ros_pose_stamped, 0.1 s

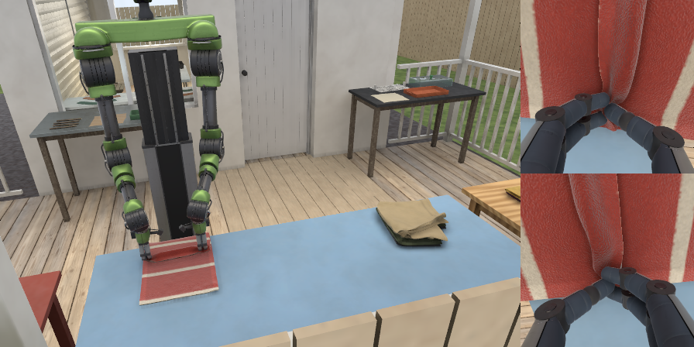R 383 -141 831, 5 0 -100, 100 0 5, 0, tips 0 -1 140, 12 2 144, -12 4 145. L 383 95 831, 5 0 -100, -100 0 -5, 0, tips 0 6 142, 12 -6 145, -12 -6 145. Base. Camera 1739 72 1857, -87 19 -45, 23 97 -4
right_pose: {position: {x: 0.3829, y: -0.1405, z: 0.8307}, orientation: {x: 0.707, y: 0.707, z: 0.017, w: 0.019}}
right_gripper: {position: 0.0000}
right_thumb: {thumb_x: 0.0000, thumb_y: -0.0009, thumb_z: 0.1403}
right_index: {index_x: 0.0115, index_y: 0.0023, index_z: 0.1438}
right_middle: {middle_x: -0.0115, middle_y: 0.0042, middle_z: 0.1450}
left_pose: {position: {x: 0.3832, y: 0.0951, z: 0.8312}, orientation: {x: -0.707, y: 0.706, z: -0.018, w: 0.019}}
left_gripper: {position: 0.0000}
left_thumb: {thumb_x: 0.0000, thumb_y: 0.0057, thumb_z: 0.1419}
left_index: {index_x: 0.0115, index_y: -0.0061, index_z: 0.1449}
left_middle: {middle_x: -0.0115, middle_y: -0.0062, middle_z: 0.1446}
base: {forward: 0.0000, left: 0.0000, turn_left: 0.000}

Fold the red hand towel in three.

right_pose: {position: {x: 0.3877, y: -0.1406, z: 0.8302}, orientation: {x: 0.707, y: 0.707, z: 0.018, w: 0.020}}
right_thumb: {thumb_x: 0.0000, thumb_y: -0.0129, thumb_z: 0.1443}
right_index: {index_x: 0.0115, index_y: 0.0133, index_z: 0.1458}
right_middle: {middle_x: -0.0115, middle_y: 0.0132, middle_z: 0.1460}
left_pose: {position: {x: 0.3870, y: 0.0959, z: 0.8306}, orientation: {x: -0.708, y: 0.706, z: -0.020, w: 0.017}}
left_gripper: {position: 0.0004}
left_thumb: {thumb_x: 0.0000, thumb_y: 0.0137, thumb_z: 0.1439}
left_index: {index_x: 0.0115, index_y: -0.0131, index_z: 0.1459}
left_middle: {middle_x: -0.0115, middle_y: -0.0132, middle_z: 0.1456}
